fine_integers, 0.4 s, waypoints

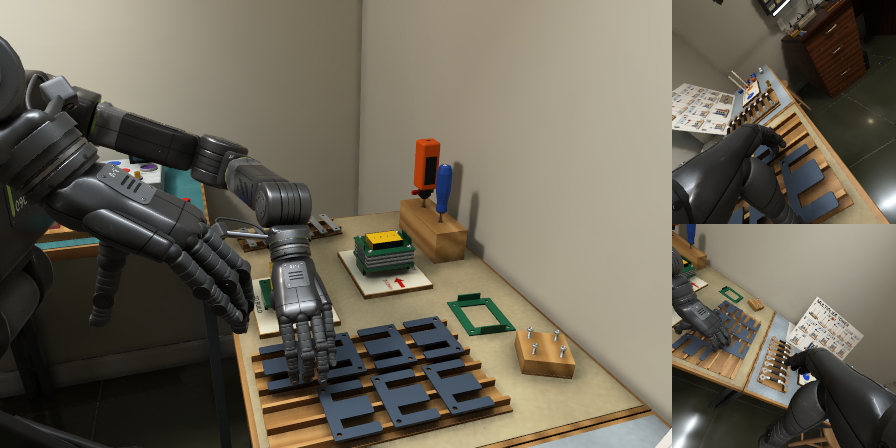R 356 -381 275, 0 -1 -100, 100 0 0, 96, tips 15 -12 123, 21 106 124, 4 106 125, -13 107 122, -28 104 102. L 460 -170 45, 1 -9 -100, -15 98 -9, 96, tips 15 22 118, 21 -92 126, 4 -94 125, -13 -117 116, -28 -112 96. Base. Camera 455 -765 529, 10 90 -42, 99 -11 0
35597,-38061,27498,22171,22164,-8,9600,1493,-1204,12306,2111,10566,12424,395,10633,12532,-1255,10669,12162,-2815,10436,10223,46042,-17025,4483,-2382,31234,-1388,9600,1528,2201,11758,2107,-9240,12565,405,-9366,12507,-1252,-11720,11578,-2752,-11249,9635,0,0,0

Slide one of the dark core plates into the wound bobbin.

35608,-38054,27498,22171,22164,-8,9600,1492,-1201,12307,2112,10562,12425,393,10631,12533,-1256,10666,12164,-2816,10434,10224,45902,-16914,2551,-2247,31254,-1372,9600,1532,2253,11742,2108,-9212,12548,399,-9385,12529,-1260,-11727,11536,-2775,-11426,9570,-2,2,-1
